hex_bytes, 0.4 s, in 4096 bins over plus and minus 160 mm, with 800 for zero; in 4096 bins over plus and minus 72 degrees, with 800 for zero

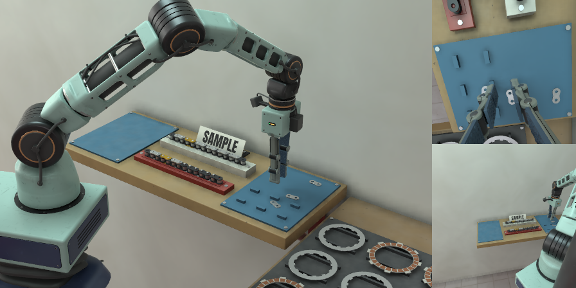R 152 895 1553, -1 100 0, 52 1 86, 25. Base. Camera 1846, 0 47 89, 100 0 0

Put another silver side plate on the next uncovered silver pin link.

6678328937FC7FA7F2D1D800800800
